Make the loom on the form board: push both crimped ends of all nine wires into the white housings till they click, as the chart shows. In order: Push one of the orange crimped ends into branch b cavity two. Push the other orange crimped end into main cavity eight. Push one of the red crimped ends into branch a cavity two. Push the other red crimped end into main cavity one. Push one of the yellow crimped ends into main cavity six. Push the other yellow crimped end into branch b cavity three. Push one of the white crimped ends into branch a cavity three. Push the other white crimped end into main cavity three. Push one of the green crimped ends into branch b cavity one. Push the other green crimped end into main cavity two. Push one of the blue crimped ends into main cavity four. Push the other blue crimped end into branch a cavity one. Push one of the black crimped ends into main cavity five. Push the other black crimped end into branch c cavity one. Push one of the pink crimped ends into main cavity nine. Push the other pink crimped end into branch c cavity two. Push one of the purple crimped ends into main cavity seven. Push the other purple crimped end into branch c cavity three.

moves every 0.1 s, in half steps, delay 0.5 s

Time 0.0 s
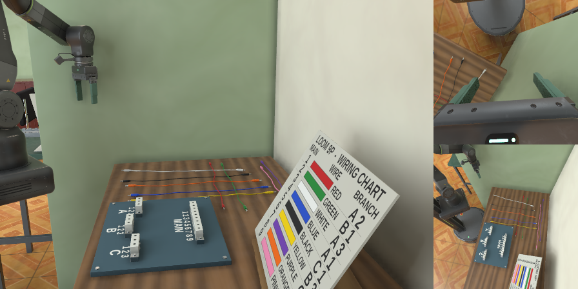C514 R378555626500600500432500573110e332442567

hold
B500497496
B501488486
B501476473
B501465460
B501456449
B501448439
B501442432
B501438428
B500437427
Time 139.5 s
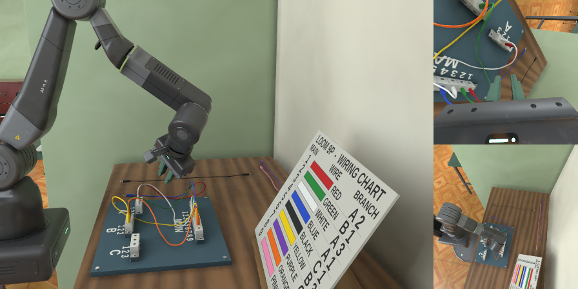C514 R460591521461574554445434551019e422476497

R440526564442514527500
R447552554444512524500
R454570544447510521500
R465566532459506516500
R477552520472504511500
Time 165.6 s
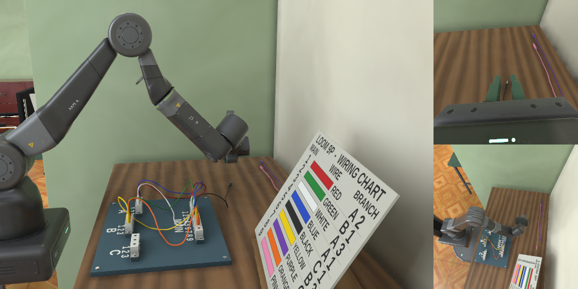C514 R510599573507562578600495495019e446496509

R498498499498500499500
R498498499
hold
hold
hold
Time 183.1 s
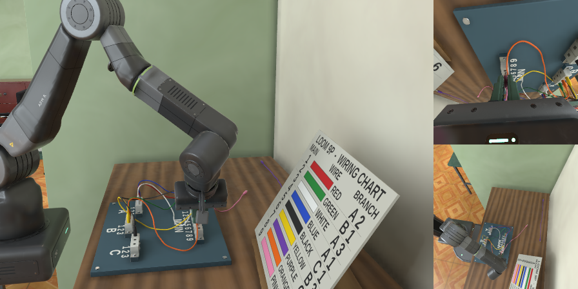C514 R488603475491582557401500486006e436487472

R498498504
hold
hold
hold
hold
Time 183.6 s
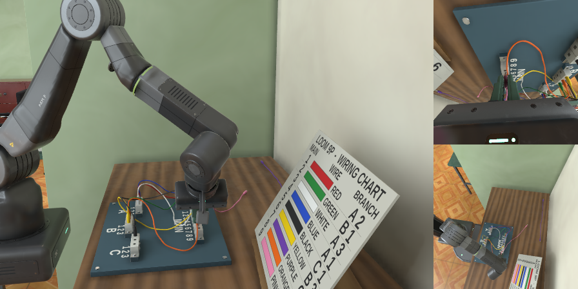C514 R488603476491582557401500486006e436487472

hold
R499502502
R499508502
R499512502
R497512501
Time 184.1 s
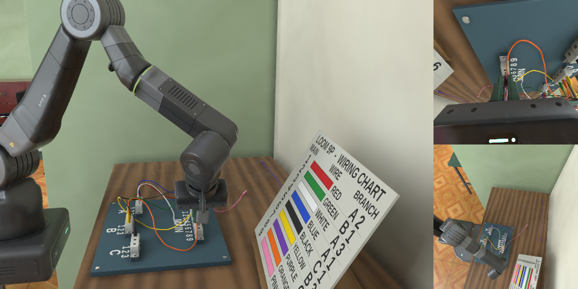C514 R488603476491582557401500486006e436487472

hold
R497504501498500499500
hold
hold
R497508501
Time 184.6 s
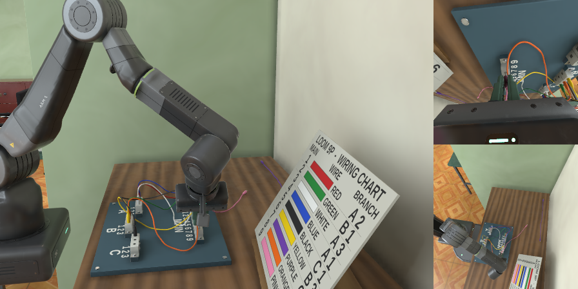C514 R488605476491582557401500485007e437488472

R497516501
R497518501
R497520501
R497518501
R497512501498500499512
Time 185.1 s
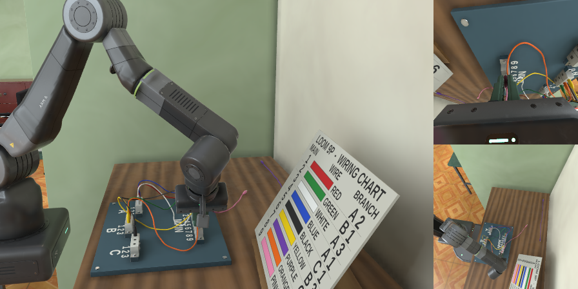C514 R488606476492582557401500485006e437488472

R497508501
R497502501
hold
hold
hold
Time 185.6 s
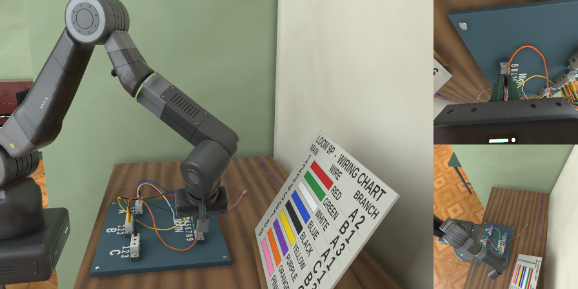C514 R488608476492581558401500485006e438489471

hold
hold
hold
R499498502
hold
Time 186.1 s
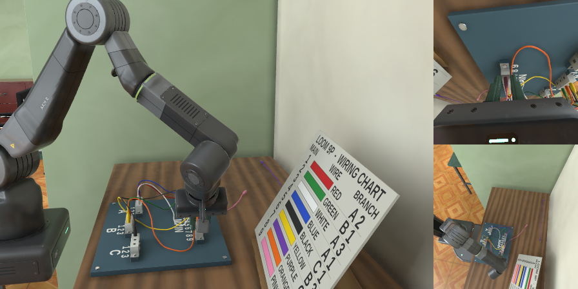C514 R488608476492582557401500485019e438489472

hold
hold
hold
hold
R503472490486494491500
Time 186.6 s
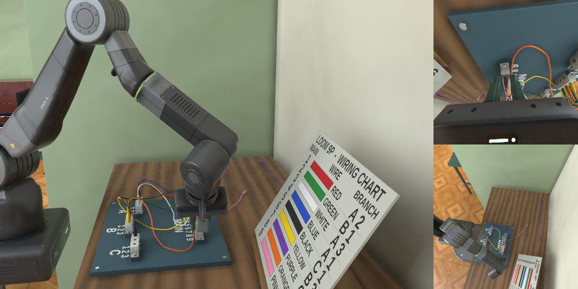C514 R488608476492582557401500485019e438489472

R507448481474488481500
R508440493465478476500
R510450507460468476500
R514458522460464476500
R513466528460462476500
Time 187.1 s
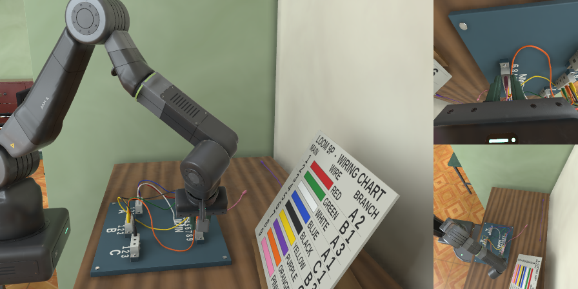C514 R489606475493584553401502484019e436487473

R514474536460458476500
R516480541460452476500
R517486548461448479500
R517492553464448478500
R519498556468446478500
